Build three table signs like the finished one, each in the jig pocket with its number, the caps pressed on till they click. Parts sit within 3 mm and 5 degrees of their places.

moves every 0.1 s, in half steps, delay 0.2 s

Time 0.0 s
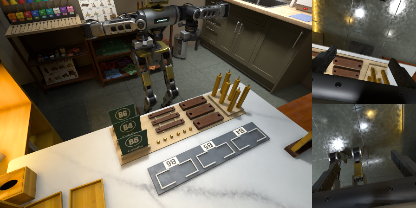C545 R480625476500600500410500456110e408581481 L548618489501600500590499543110e602574536

hold
R500494500 L500494500
R500482500e500482500 L500482500e500482500
R500468500e500466500 L500468500e500466500
R500466500e500462500 L500464500e500462500
R500476500e500472500 L500476500e500474500
R500490500 L500490500
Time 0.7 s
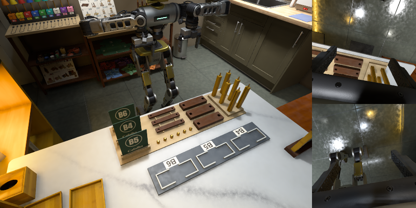C545 R480620476500600500410500456110e408577481 L548613489501600500590499543110e602570536

R500498500
hold
hold
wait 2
B500500495
B501500487
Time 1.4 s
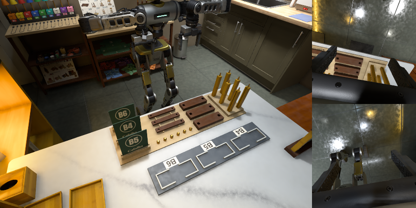C545 R480618476500600500410500456110e408573481 L548611489501600500590499543110e602567536

B501500478
L498500499 B502500470
B502500463
R497500500 B503500455
B503500448
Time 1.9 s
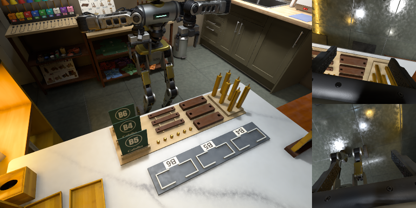C545 R474618477500600500407500462110e403573486 L543611485501600500593499537110e599567529

L498500499 B504500442
B504500436
B504499431
B504499427
B504500424
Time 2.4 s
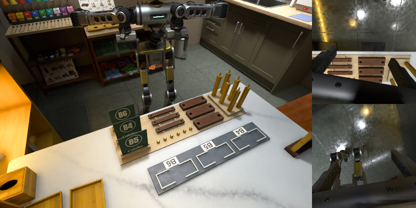C545 R454618482500600500402500482110e387573506 L524611476501600500598499517110e588567507

B505500422
B505500421
B505500420
L499500502 B504499419
B504499421
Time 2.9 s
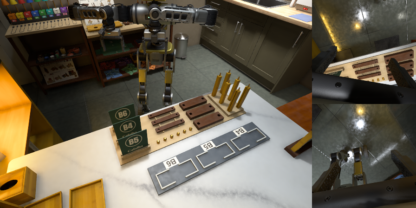C545 R430618496500600500401500511110e372573539 L494611470501600500599499488110e565567480

B505500423
B505500426
B504500430
B504500435
B504500440
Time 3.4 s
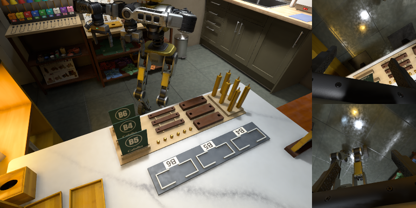C545 R410618517500600500409500541110e367573575 L463611473501600500591499459110e534567462

L501500498 B503500446
B502499453
B502499460
B502500467
L501500498 B502501475
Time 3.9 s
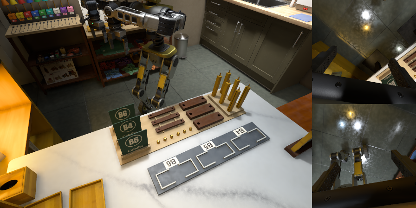C545 R400618536500600500420500560110e371573602 L442611481501600500580499440110e508567455

R501500498 B501500484
R501500498 L501500498 B500500493
B503500502
L501500498 B510500512
R500500497 B520500523
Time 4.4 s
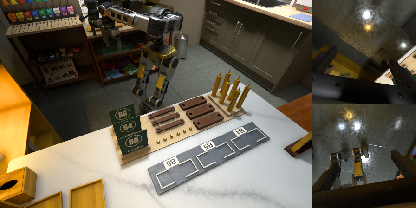C545 R397618544500600500425500566110e374573612 L435611486501600499574499433110e499567454

R498500496 B529501533
L500502497 B537501542
B544502550
R500502497 B551503558
B557504565
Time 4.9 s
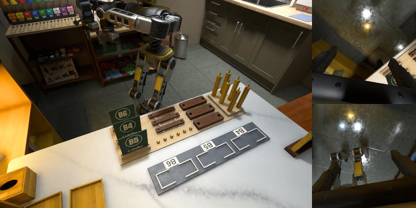C545 R392617525500600500419500559110e362573590 L436611471501600499581499441110e502567445

B561504570
L501500498 B564504574
B567504577
B568505578
R501500498 B567505578
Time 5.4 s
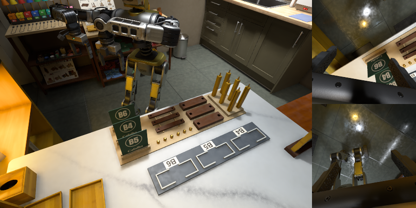C545 R388618474500600500407500536110e343573529 L444611432501600500593499463110e515567424

B566505576
R502498501 B563505573
B559504568
B554503562
B548502556
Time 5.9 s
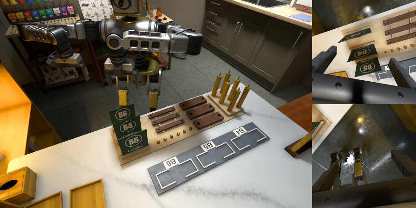C545 R400618415500600500400500507110e340573455 L465611392501600500600499492110e535567405

B541502548
B534502539
B525501529
R497500503 B516500518
B507500508
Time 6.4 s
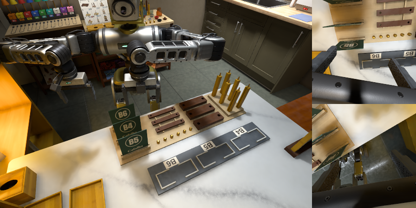C545 R417618378500600500401500487110e351573405 L486611369501600500599499512110e552567396

L496498502
hold
hold
hold
hold
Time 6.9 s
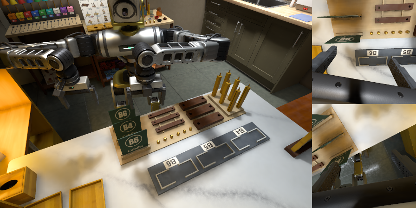C545 R421618373500600500401500484110e354573397 L490611366501600500599499516110e555567395

hold
R485500506 L506500487502494501500
R465500510 L515502473502488501496
R442500517 L531510463502480504500
R424500523 L545518462502472504500
R414500528 L553532487503468505500
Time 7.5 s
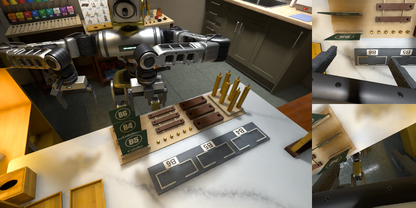C545 R417618374500600500401500484110e351574401 L491611363500600501598500520106e555567395

R412500528 L556542518503466505495
R413500526 L556546536502466507500
R413500526 L554546545502464507497
R416500526 L553548549503464505500
R425500524 L551548551503466505497
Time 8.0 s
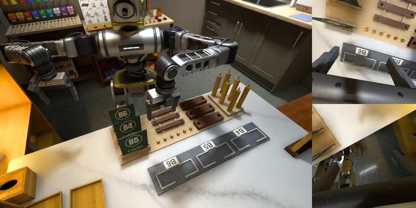C545 R394618380501600500401500484110e340582425 L505620362494600502588504548101e568574402

R446500518 L549546551505466507500
R467500509e501516524 L547546552505464507497
R485500503 L546546554503464505500e546518570
L545544558503466505500e542516574
L544544560505466507500e540514580
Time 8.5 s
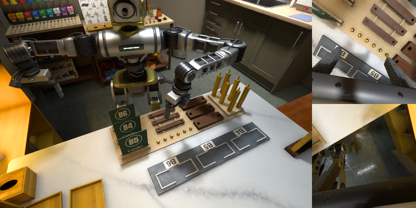C545 R377618386500600500401500483110e338587441 L519633377487599502566507575092e584581419

L542544559505466507495
R500500500 L541542560503466505500
L540542562503464505497
L538542563505464507500
L537542565505466507497
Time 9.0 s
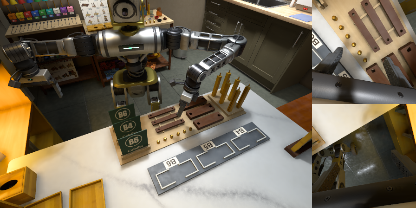C545 R376618386500600500401500484110e338587442 L531646393481598500537507593087e594585442

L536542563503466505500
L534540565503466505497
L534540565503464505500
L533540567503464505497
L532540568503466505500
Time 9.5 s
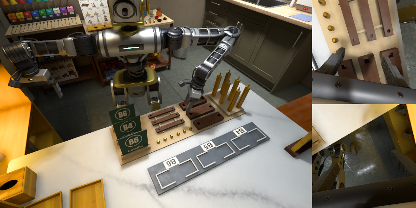C545 R376618386500600500401500484110e338587442 L541657411475597495503505600078e596585470

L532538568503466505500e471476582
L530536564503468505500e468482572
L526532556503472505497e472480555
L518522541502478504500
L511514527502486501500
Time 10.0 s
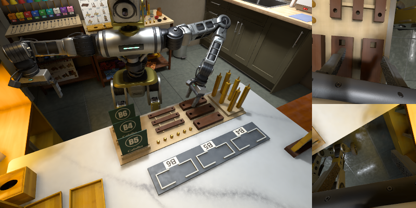C545 R376618386500600500401500484110e338587442 L549668430472596489470502595075e588579493

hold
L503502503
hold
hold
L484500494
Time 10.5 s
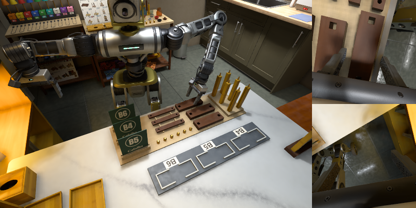C545 R376618386500600500401500484110e338588442 L552672436472595487459500591072e585576498

L472502490
L471502488
L474500491
L485500496
L496500499
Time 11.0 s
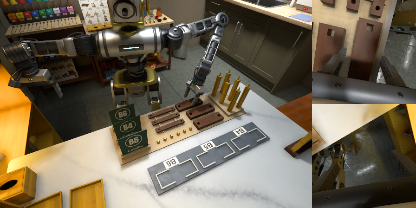C545 R376618386500600500401500484110e338588442 L548672434472595487459500591072e587578495

hold
hold
L494506498500500503500
L488514495
L490526497
L496534499
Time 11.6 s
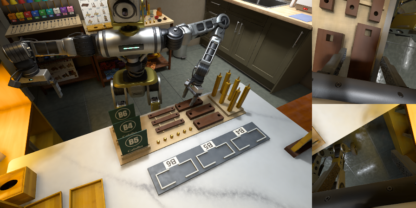C545 R376618386500600500401500484110e338587442 L545672434471595487459500591072e588579493

L500530500
L500520500
L500510500
hold
hold
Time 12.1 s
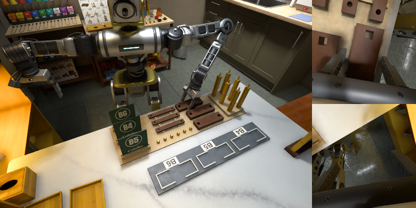C545 R376618386500600500401500484110e338588442 L544680433471595487459500591072e592581486

L500500500500500500460
L500500500500500500460
L500500500500500500460
L500500500500500500490
L500500500500500500490
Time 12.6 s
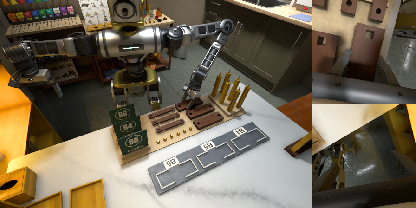C545 R376618386500600500401500484110e338588442 L544680433471595487459500591054e592582486

L500500500500500500490
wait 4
L500484500
L501468496
L507458482
L515456463
L514472433
L506492409
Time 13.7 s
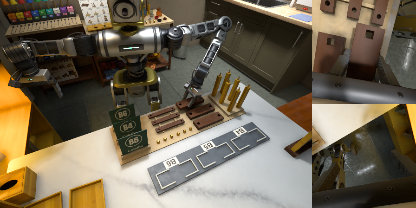C545 R376618386500600500401500484110e338588442 L545673430471595487459500591054e590580489

L493500393
L480502392
L472502393
L469502393
L469502393e490516387
